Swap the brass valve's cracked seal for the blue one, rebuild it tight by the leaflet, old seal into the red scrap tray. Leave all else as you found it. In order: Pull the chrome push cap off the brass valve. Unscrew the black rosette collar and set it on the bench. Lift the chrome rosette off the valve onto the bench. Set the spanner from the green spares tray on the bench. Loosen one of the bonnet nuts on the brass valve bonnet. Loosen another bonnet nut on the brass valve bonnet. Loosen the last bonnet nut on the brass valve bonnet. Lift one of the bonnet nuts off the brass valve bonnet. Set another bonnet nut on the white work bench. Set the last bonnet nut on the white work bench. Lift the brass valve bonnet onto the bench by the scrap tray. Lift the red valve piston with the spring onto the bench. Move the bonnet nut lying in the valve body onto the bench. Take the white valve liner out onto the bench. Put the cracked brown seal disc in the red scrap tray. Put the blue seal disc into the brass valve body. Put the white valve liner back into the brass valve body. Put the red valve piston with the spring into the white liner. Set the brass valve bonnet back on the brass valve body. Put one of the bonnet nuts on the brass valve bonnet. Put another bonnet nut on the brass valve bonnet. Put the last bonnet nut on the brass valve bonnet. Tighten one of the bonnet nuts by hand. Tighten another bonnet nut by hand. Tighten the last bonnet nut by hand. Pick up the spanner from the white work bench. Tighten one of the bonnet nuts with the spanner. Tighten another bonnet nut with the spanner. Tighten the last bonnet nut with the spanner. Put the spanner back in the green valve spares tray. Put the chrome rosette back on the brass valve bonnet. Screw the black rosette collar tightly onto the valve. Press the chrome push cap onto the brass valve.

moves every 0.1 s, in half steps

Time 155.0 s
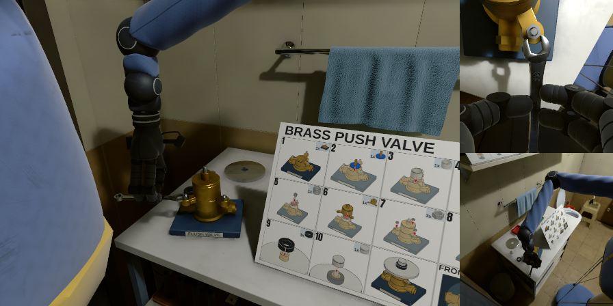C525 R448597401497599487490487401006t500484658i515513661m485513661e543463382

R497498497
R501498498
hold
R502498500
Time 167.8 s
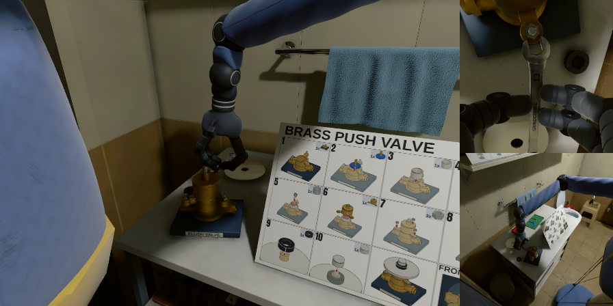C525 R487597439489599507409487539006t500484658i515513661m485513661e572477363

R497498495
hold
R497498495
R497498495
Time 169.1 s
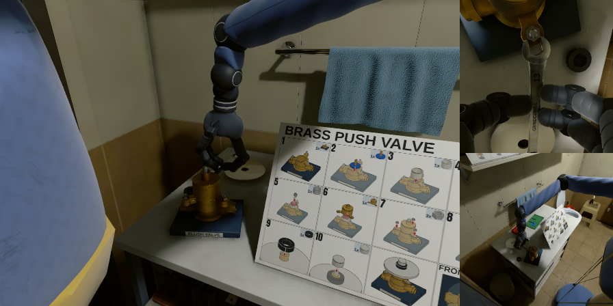C525 R488597438490599508413487547006t500484658i515513661m485513661e573477361

hold
R498498499
R495498497
hold
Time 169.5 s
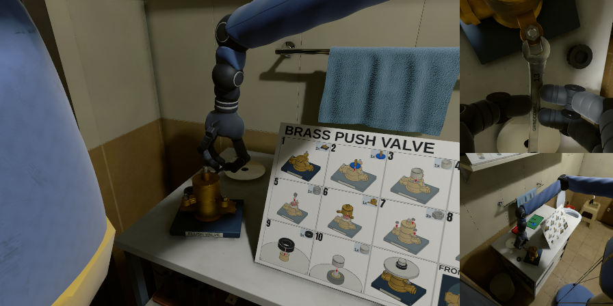C525 R489597437490599508414487550006t500484658i515513661m485513661e574477361

R497496495
Rt500504498i500496498m500495497
R497498495
hold
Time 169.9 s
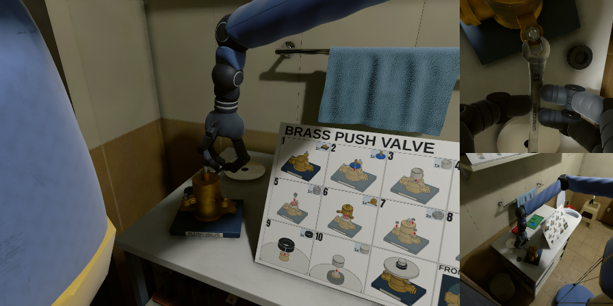C525 R489597437490599509414487550006t500484658i515513661m485513661e574477361

hold
R501496498501506498500
R506496499501512498500
R506498501500510500500
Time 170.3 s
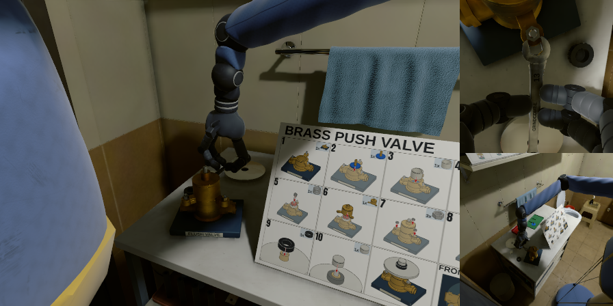C525 R490597437491599509416488554006t500484659i515513661m485513661e574477360

hold
R498498499
R495498497
R497498495
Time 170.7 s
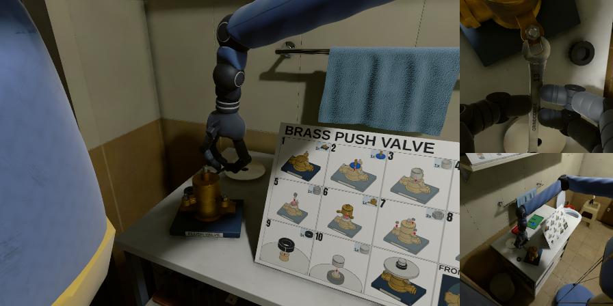C525 R490597437491599509417487555006t500484659i515513661m485513661e575478360

R497496495
R497496495
hold
hold
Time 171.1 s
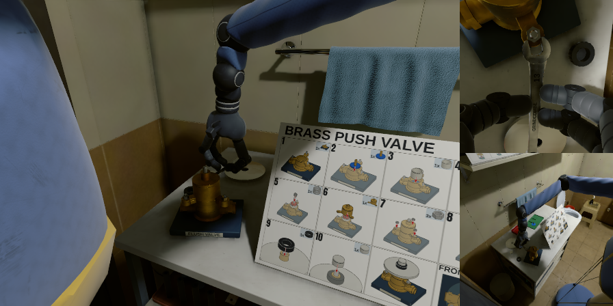C525 R490597436491599509417487555006t500484659i515513661m485513661e575478360

hold
hold
R509498494500518500500
R518498489500534500500
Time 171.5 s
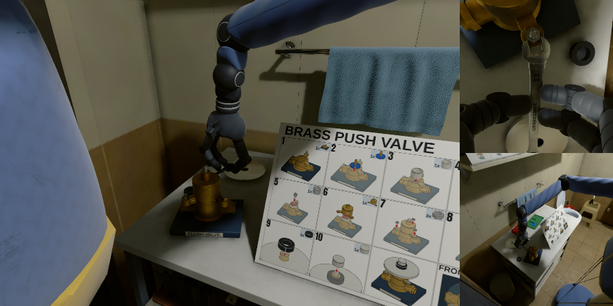C525 R491597436491599510421487559006t500484659i515513661m485513661e576478359

R515496492502526500500
hold
R497498497500502498500
hold
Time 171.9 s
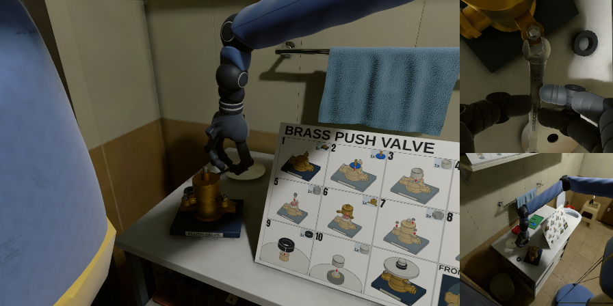C525 R493597435493599511428487568006t500484659i515513661m485512661e577480357

R495498497
R495498495
hold
R496498493
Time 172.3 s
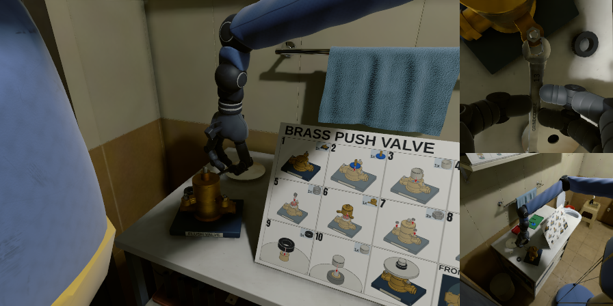C525 R493597435493599511428487568006t500484659i515513661m485513661e577480358

hold
hold
hold
R498496499
R500496502
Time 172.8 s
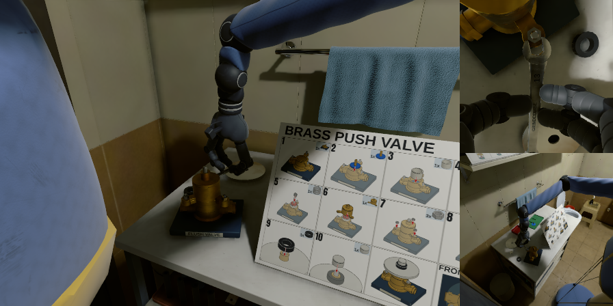C525 R493597435493599511428487568006t500484659i515513661m485512661e577480357

R501498504
R501498504
R502498500500506500500
R506498492500516500500
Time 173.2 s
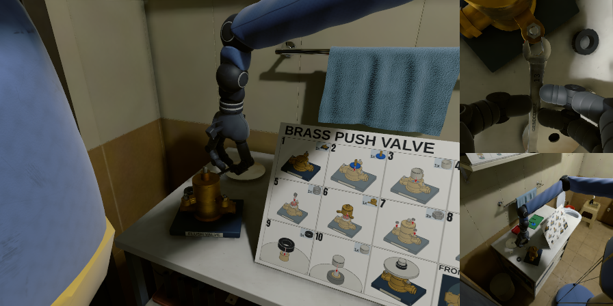C525 R494597435493599511429487570006t500484659i515513661m485512660e577480357

R508498490500520500500
R506496490500518500500e507500494
R501496494
R497498497
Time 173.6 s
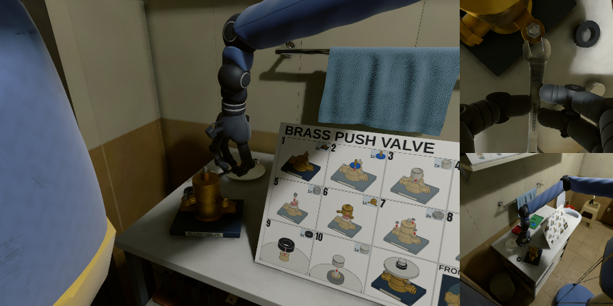C525 R495597434494599512438487578006t500484659i515513661m485512660e579480356

hold
hold
hold
R497496497502504500500
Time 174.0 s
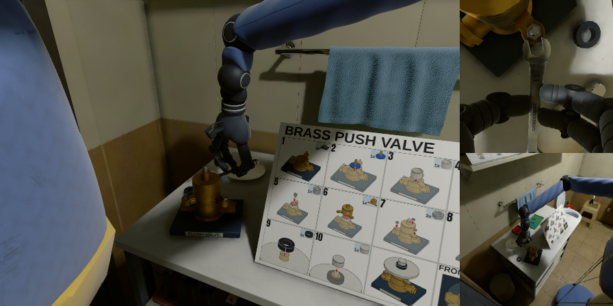C525 R495597433494599512438487578006t500484659i515513661m485512661e579480356

R497496495
R497496495500502498500
R495498497
hold
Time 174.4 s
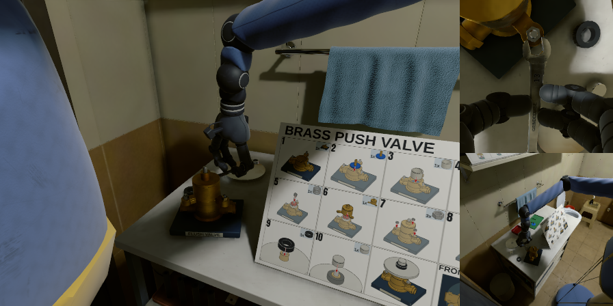C525 R495597433495599512440488579006t500484659i515513661m485512661e579480356

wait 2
R497496497
R497496495
hold
R495498495
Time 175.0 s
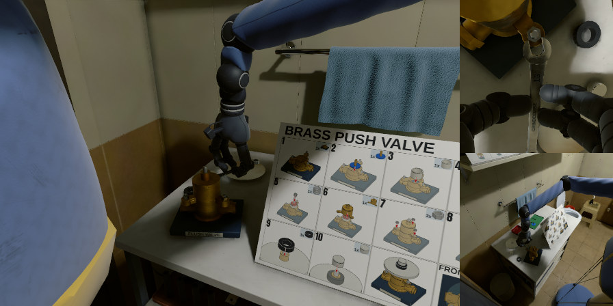C525 R495597433495599512440488579006t500484659i515513661m485512660e579480356

R492498494
hold
hold
hold
R497498497
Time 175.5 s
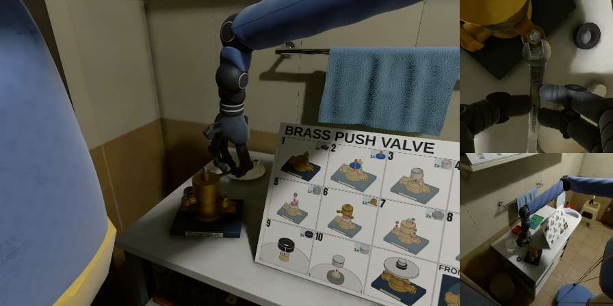C525 R495597432495599512440488579006t500484659i515513661m485512660e579480356

R498498499
hold
R500496498
hold
R499498496
